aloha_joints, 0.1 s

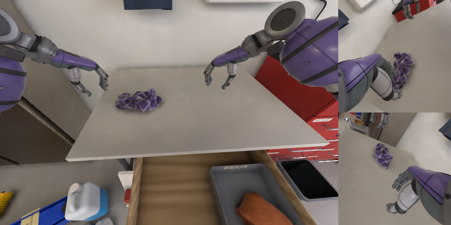R joints 108 48 -55 87 94 -80 -24, 582 -187 258, 0 0 -100, 50 86 0, 44, tips 15 17 124, 21 76 126, 4 76 125, -12 77 122. L joints 83 48 -15 103 78 -99 -12, 528 259 268, 0 0 -100, -70 71 0, 38, tips 15 -20 124, 21 -74 125, 4 -73 126, -12 -74 122. Torso joints 343. Base. Head 0 46. Camera 190 0 499, 70 0 -72, 0 -100 0
[1.450, 0.838, -0.262, 1.793, 1.356, -1.725, -0.213, 0.40, 0.015, -0.020, 0.124, 0.021, -0.074, 0.125, 0.004, -0.073, 0.126, -0.012, -0.074, 0.122, 1.887, 0.833, -0.954, 1.513, 1.640, -1.400, -0.422, 0.46, 0.015, 0.017, 0.124, 0.021, 0.076, 0.126, 0.004, 0.076, 0.125, -0.012, 0.077, 0.122, 0.343, 0.000, 0.000, 0.000, 0.000, 0.801]

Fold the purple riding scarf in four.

[1.461, 0.836, -0.269, 1.740, 1.349, -1.716, -0.259, 0.40, 0.015, -0.020, 0.124, 0.021, -0.073, 0.125, 0.004, -0.073, 0.126, -0.012, -0.074, 0.122, 1.890, 0.768, -0.968, 1.516, 1.597, -1.376, -0.429, 0.45, 0.015, 0.017, 0.124, 0.022, 0.076, 0.126, 0.004, 0.076, 0.125, -0.012, 0.077, 0.122, 0.343, 0.000, 0.000, 0.000, 0.001, 0.801]
